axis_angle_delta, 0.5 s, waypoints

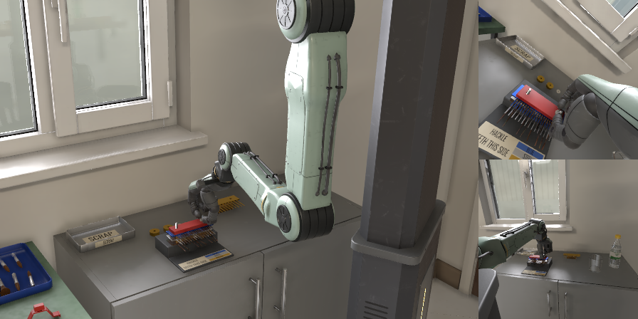R 463 -239 877, 0 0 -100, 89 -45 0, 5, tips 22 39 128, 24 74 130, 8 53 89, -14 49 80. Base. Camera -319 1050 1653, 43 -83 -36, -88 -47 2

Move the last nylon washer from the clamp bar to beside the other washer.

position: 0.0 0.0 0.0; gripper: 0.0; thumb: 0.0 0.4 -0.2; index: 0.0 -0.4 -0.1; middle: 0.0 0.0 -0.3; ring: 0.0 0.0 -0.3
base: 0.0 0.0 0.0
